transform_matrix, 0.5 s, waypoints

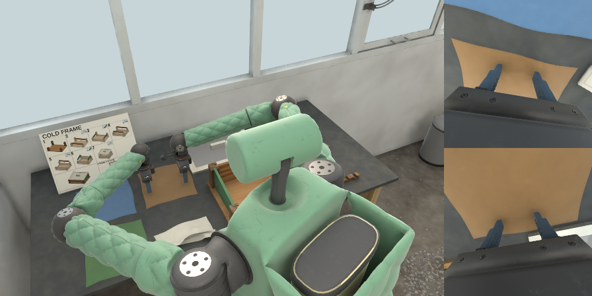R 793 -195 23, 0 1 -100, 93 -36 0, 65. L 859 -27 23, 0 0 -100, 93 -37 0, 65. Base. Camera -295 489 1235, 58 -51 -63, -67 -74 -3
right matrix: 0.363 0.932 -0.002 0.793 0.932 -0.363 0.006 -0.195 0.005 -0.004 -1.000 0.023; gripper: 0.065
left matrix: 0.368 0.930 0.002 0.859 0.930 -0.368 -0.001 -0.027 0.000 0.003 -1.000 0.023; gripper: 0.065
base: 0.000 0.000 0.000

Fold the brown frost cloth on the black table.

right matrix: 0.363 0.932 -0.003 0.793 0.932 -0.363 0.006 -0.194 0.005 -0.005 -1.000 0.013
left matrix: 0.368 0.930 0.002 0.859 0.930 -0.368 -0.001 -0.027 0.000 0.002 -1.000 0.013
